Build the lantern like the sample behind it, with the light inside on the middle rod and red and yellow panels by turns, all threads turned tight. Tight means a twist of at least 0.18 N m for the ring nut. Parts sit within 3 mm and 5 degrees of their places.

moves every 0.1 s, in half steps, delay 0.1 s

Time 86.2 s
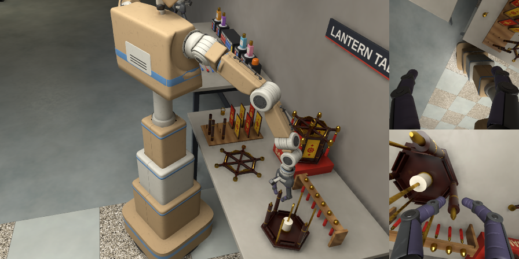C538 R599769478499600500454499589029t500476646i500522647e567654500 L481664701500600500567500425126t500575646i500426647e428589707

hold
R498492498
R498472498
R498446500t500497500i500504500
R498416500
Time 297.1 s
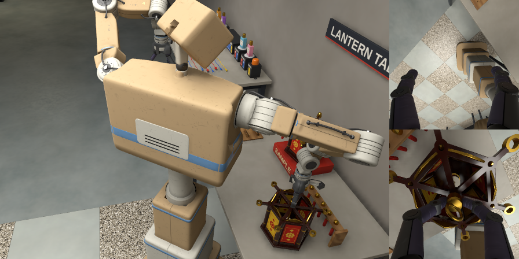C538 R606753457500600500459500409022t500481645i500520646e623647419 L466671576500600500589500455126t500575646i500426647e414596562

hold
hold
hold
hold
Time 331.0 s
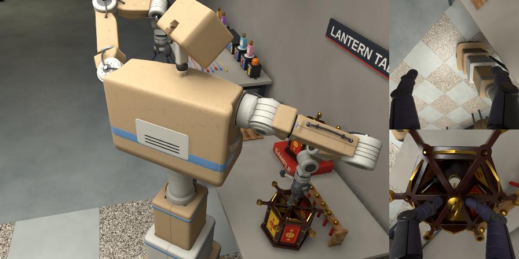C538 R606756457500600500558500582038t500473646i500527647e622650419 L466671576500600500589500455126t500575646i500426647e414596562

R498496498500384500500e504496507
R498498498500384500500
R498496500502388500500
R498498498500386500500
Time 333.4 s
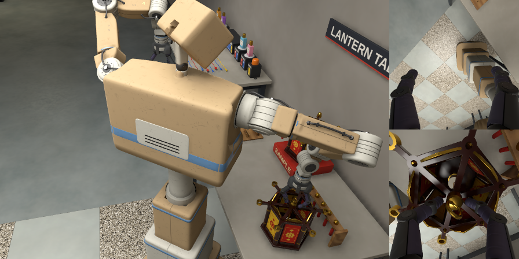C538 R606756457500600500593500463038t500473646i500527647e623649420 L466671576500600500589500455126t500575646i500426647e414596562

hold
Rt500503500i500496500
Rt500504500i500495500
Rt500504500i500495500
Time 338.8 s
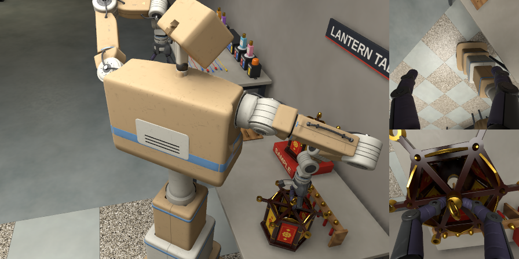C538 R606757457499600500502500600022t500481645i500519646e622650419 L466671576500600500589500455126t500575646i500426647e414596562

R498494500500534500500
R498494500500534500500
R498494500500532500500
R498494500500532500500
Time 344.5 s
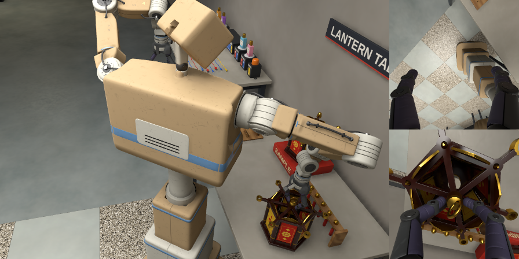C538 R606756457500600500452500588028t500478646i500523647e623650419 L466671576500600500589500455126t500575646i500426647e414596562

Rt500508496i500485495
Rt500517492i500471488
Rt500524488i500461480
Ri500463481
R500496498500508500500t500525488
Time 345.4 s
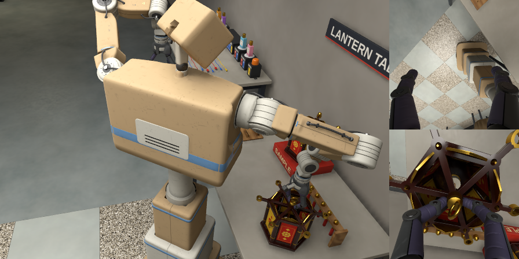C538 R606756457499600500463500593022t500481645i500520646e623650419 L466671576500600500589500455126t500575646i500426647e414596562

R498496498500536500500
R498496498500536500500
R498496498500538500500
R498496498500532500500
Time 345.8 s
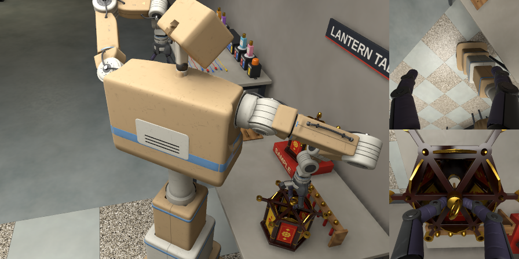C538 R606756457500600500488500599021t500482645i500520646e622650419 L466671576500600500589500455126t500575646i500426647e414596562

R498496498500522500500
R498496498500516500500
R498496498500498500500
hold
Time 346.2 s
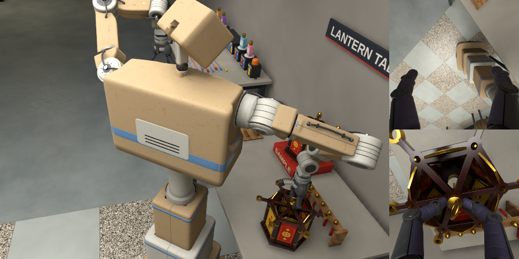C538 R606756457499600500505500600021t500482645i500520646e622650419 L466671576500600500589500455126t500575646i500426647e414596562

hold
hold
hold
R498496498500506500500
R498496498500512500500
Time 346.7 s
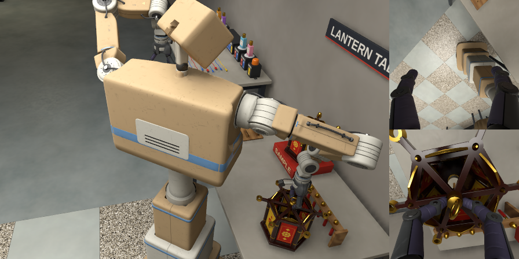C538 R606756457499600500502500600021t500482645i500520646e622650419 L466671576500600500589500455126t500575646i500426647e414596562

hold
hold
hold
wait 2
R498498498
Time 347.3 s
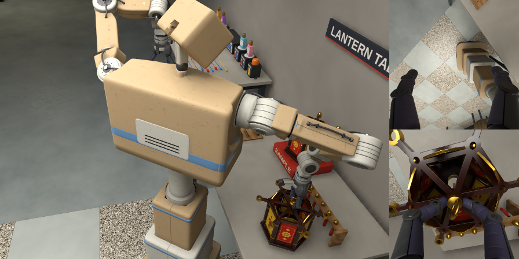C538 R606757457499600501506500600021t500482645i500520646e622650418 L466671576500600500589500455126t500575646i500426647e414596562

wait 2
Rt500512496i500480493
Rt500499500i500499500
Rt500498500i500502500
Rt500496500i500504500
Rt500493500i500507500
Rt500492500i500507500
Rt500495500i500504500
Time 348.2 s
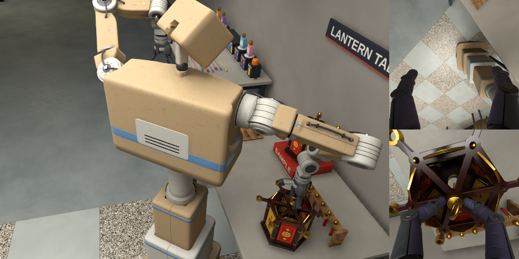C538 R606757457499600500507500600030t500477645i500524646e622650419 L466671576500600500589500455126t500575646i500426647e414596562

hold
R496484501
R496462501t500500501
R500434500500502500500t500502500i500496499
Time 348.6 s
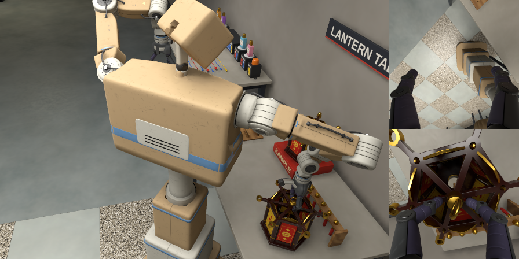C538 R606756457499600500507500600040t500472645i500528647e622649418 L466671576500600500589500455126t500575646i500426647e414596562

R502408502500504500500t500508498i500487497
R521416522500510500500t500504499i500494499
R549452549500516498500t500499501i500502501
R570486571498518500500
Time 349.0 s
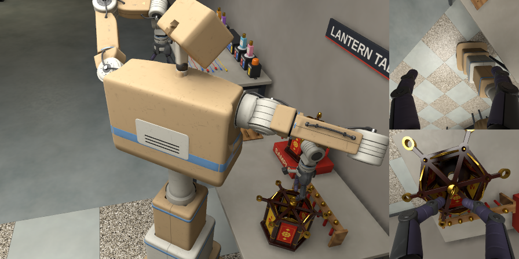C538 R608740459499600501510499599026t500477645i500520645e622642415 L466671576500600500589500455126t500575646i500426647e414596562

R580500579498520500500
R578506582500520500500
R576506582500520498500t500499500
R574508583500518498500i500501500
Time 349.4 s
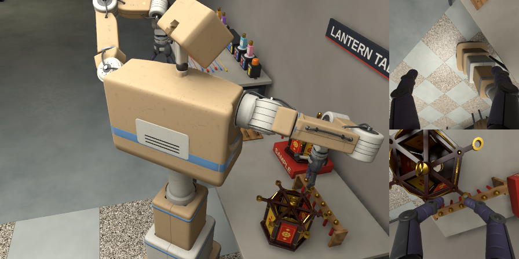C538 R624740475499600500524500597035t500474646i500526647e625648426 L466671576500600500589500455126t500575646i500426647e414596562

R571510585500516498500e499520602
R559528578499514496500e491518604
R551558567501516496500e482526602
R532588546501518496500e470548592
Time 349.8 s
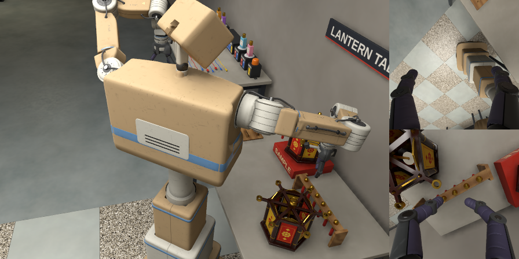C538 R639743492498600500536501593037t500473646i500526647e624653445 L466671576500600500589500455126t500575646i500426647e414596562

R520602527501520496500e460558584
R509600512499520496500
R505580503499516496500
R497570496499512496500
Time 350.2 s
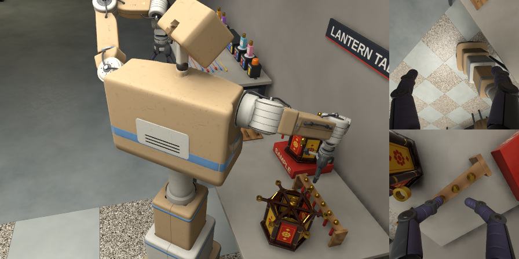C538 R644763499498600500549501587037t500473646i500526647e617663463 L466671576500600500589500455126t500575646i500426647e414596562

R500554498501508496500
R502540500e452538535 Le504502501
R501524496e465522520
R495504497
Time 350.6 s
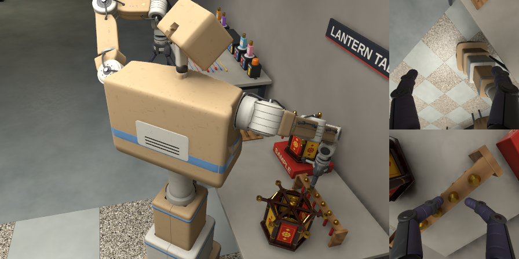C538 R645776499500600500555500584037t500473646i500527647e607673475 L465671576500600500589500455126t500575646i500426647e414597562

hold
hold
hold
hold
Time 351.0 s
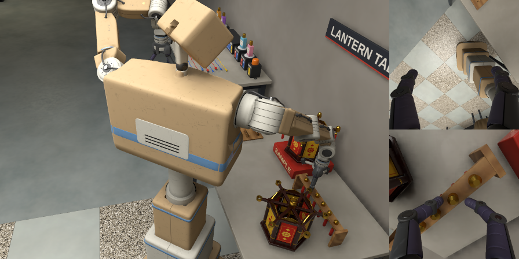C538 R645777500500600500554500584037t500473646i500527647e604674476 L466671576500600500589500455126t500575646i500426647e414596562

R495498495500498500500
R493500495t500505500i500495500
R493500495
Rt500505500i500495500
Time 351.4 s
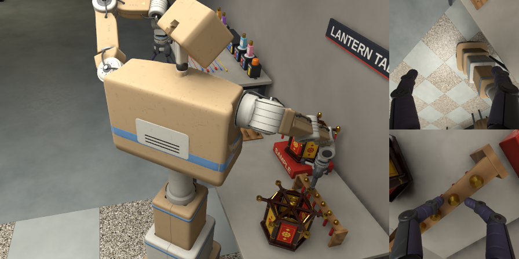C538 R644777500500600500553500585033t500475646i500525647e604674476 L466671576500600500589500455126t500575646i500426647e414596562

Rt500505500i500495500
Rt500506500i500495500
Rt500506500i500495500
R495496497t500506500i500495500
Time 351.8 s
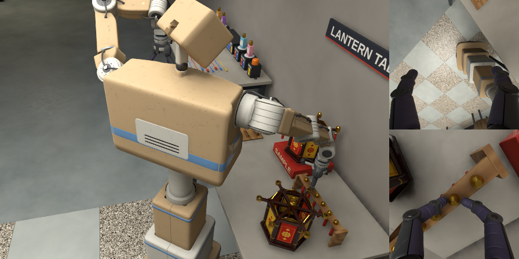C538 R644777499500600500553500585022t500481646i500520647e603675476 L465671576500600500589500455126t500575646i500426647e414596562

Rt500506500i500495500
Rt500502500i500499500
Rt500506497i500491496
Rt500512494i500482492
Rt500516493i500477490
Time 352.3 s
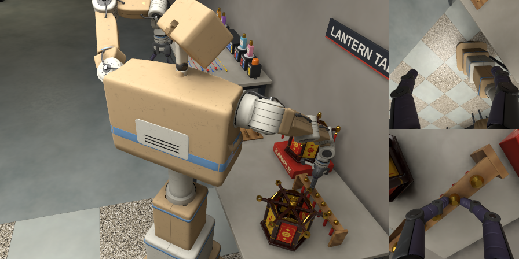C538 R644777499500600500553501585016t500484646i500517646e604674476 L465671576500600500589500455126t500575646i500426647e414596562

R495494495i500479491
R495476495i500479491e535470480
R495448495
R496414499
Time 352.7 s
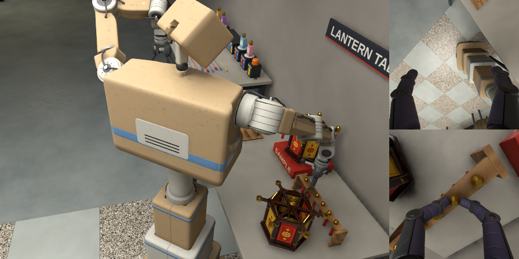C538 R644775499500600500554500584014t500485646i500516646e606673474 L465671576500600500589500455126t500575646i500426647e414596562

R496394499
R495384497
R489386496
R465400491500496502500e527442455
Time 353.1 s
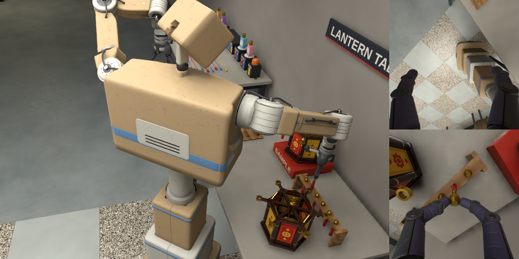C538 R645754499501600500553499585014t500485646i500516646e620657460 L466671576500600500589500455126t500575646i500426647e414596562

R436422485500494502500
R410444478500494502500
R395460477500494502500
R386470475500494502500
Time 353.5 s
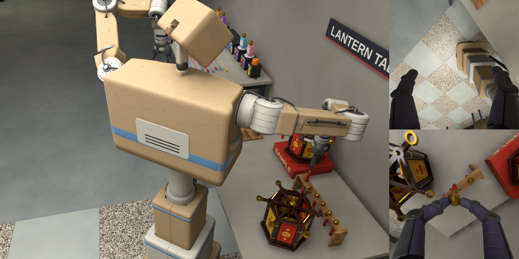C538 R631739497501600502550498587014t500485646i500516646e625648448 L466671576500600500589500455126t500575646i500426647e414596562

R389472476498494502500e503490493
R389472478498494502500e502478512
R395474477498494502500e502474520
R412478480e501476524
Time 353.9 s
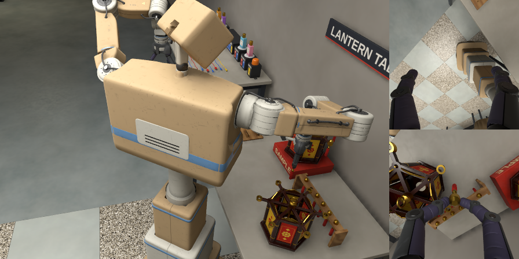C538 R610734493502600503546497589014t500485646i500516646e626645445 L466671576500600500589500455126t500575646i500426647e414596562

R435484483498498502500e499478527
R463492489498498502500
hold
hold
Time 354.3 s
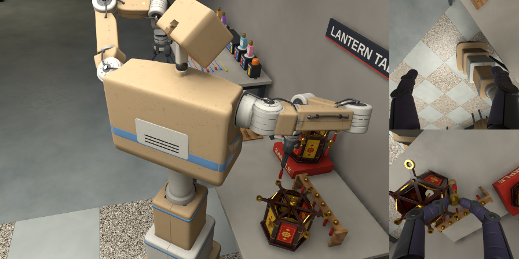C538 R599731490501600503544497590014t500485646i500516646e626641449 L465671576500600500589500455126t500575646i500426647e414596562

R497498496
R497500496
R497508496496500503500
R499518494495500505500
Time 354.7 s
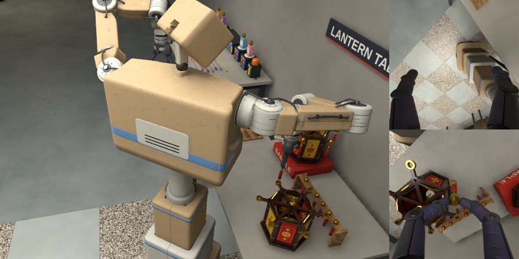C538 R599732490500600502544498590014t500485646i500516646e626641449 L466671576500600500589500455126t500575646i500426647e414596562

R499522496
R499522496498500500500
R498512498
hold
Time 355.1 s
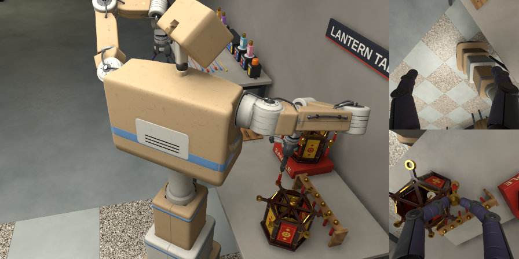C538 R599737490498600500544501590014t500485646i500516646e626643450 L466671576500600500589500455126t500575646i500426647e414596562

hold
hold
R498514498
R498532498
R498552498
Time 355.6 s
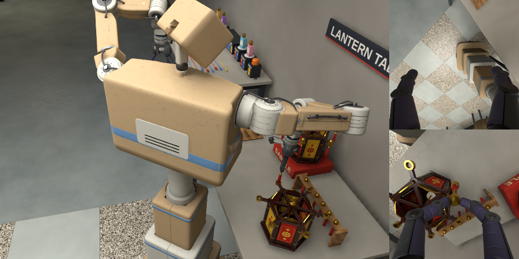C538 R599738490498600500544501590014t500485646i500516646e626644450 L466671576500600500589500455126t500575646i500426647e414596562

R498562498
R500562498
R498554498
R498538498
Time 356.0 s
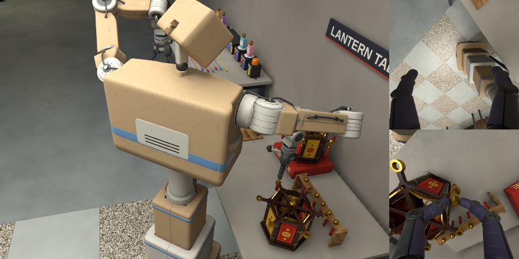C538 R599750490498600499544501590014t500485646i500516646e624651452 L466671576500600500589500455126t500575646i500426647e414596562

R498526498
R498512498502500500500
hold
hold
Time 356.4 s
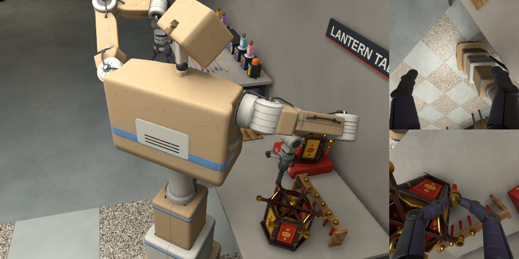C538 R599757490498600500544501590014t500485646i500516646e623654453 L466671576500600500589500455126t500575646i500426647e414596562

hold
Rt500507497i500489496
Rt500501500i500499500
Rt500498500i500502500
Rt500496500i500504500
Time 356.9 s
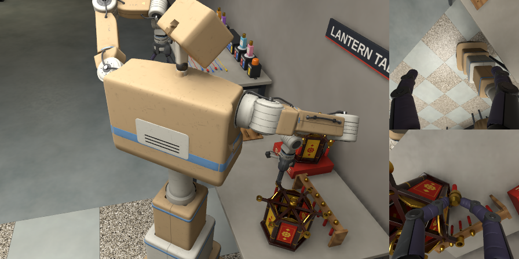C538 R599757490499600500544501590016t500485646i500517646e623654453 L466671576500600500589500455126t500575646i500426647e414596562

Rt500491500i500507500
Rt500492500i500507500
Ri500504500
hold
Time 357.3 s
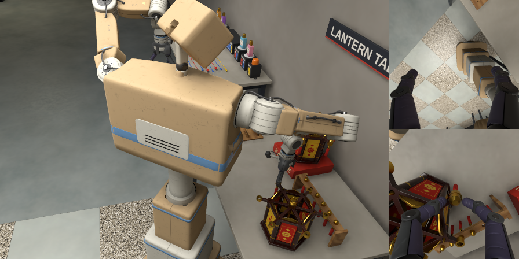C538 R599757490498600500544501590030t500477646i500523646e623654453 L466671576500600500589500455126t500575646i500426647e414596562

R498484498t500498500i500502500
R500462498t500498500
R520454496500502500500e510470488
R552462495500504500500e512466477
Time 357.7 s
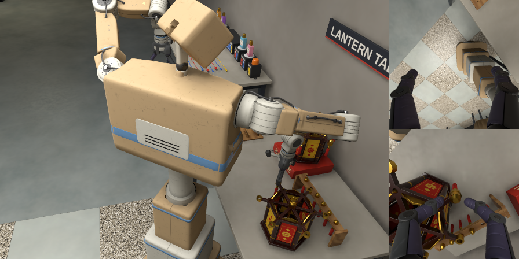C538 R599754490499600500544501590035t500474646i500526646e624653452 L466671576500600500589500455126t500575646i500426647e414596562

R582484493500504500500
R598506490500504498500
R607520486500506498500
R607524482
